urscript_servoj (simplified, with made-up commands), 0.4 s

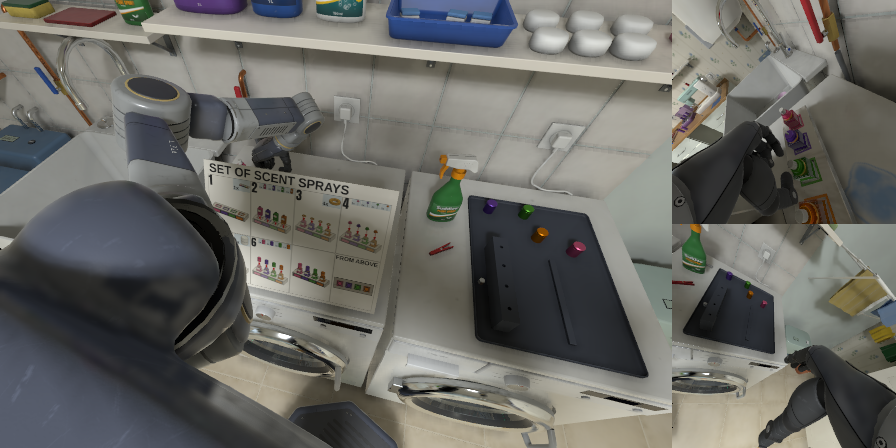R joints 95 49 -58 131 62 -101 11, 344 -341 255, 0 0 -100, 100 0 0, 96, tips 15 -12 123, 21 106 124, 4 106 125, -13 107 122, -28 104 102. L joints 60 89 -115 62 67 -84 120, 465 572 119, 0 0 -100, 37 -93 0, 14, tips 17 -26 106, 17 -66 108, 7 -44 67, -10 -43 59, -22 -41 53. Torso joints 671. Base. Head 39 52. Camera 91 48 676, 48 39 -79, 63 -78 0
right: servoj([1.6668, 0.8606, -1.0077, 2.2942, 1.0764, -1.7659, 0.1843])
right: rq_move(0)
right: set_thumb([0.015, -0.012, 0.123])
right: set_index([0.021, 0.106, 0.124])
right: set_middle([0.004, 0.106, 0.125])
right: set_ring([-0.013, 0.107, 0.122])
right: set_little([-0.028, 0.104, 0.102])
left: servoj([1.0470, 1.5506, -2.0008, 1.0789, 1.1671, -1.4737, 2.0975])
left: rq_move(219)
left: set_thumb([0.017, -0.026, 0.106])
left: set_index([0.017, -0.066, 0.108])
left: set_middle([0.007, -0.044, 0.067])
left: set_ring([-0.010, -0.043, 0.059])
left: set_little([-0.022, -0.041, 0.053])
set_torso([0.671])
set_base([0.000, 0.000, 0.0000])
set_head([0.6809, 0.9060])

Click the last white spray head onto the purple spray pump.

right: servoj([1.6643, 0.8627, -1.0065, 2.2936, 1.0774, -1.7663, 0.1867])
left: servoj([0.9499, 1.6323, -1.9465, 1.1952, 1.1988, -1.5595, 2.1150])
left: rq_move(221)
left: set_thumb([0.017, -0.027, 0.106])
left: set_index([0.017, -0.067, 0.108])
left: set_middle([0.007, -0.043, 0.073])
left: set_ring([-0.010, -0.040, 0.065])
left: set_little([-0.021, -0.039, 0.059])
set_base([0.000, 0.000, 0.0002])
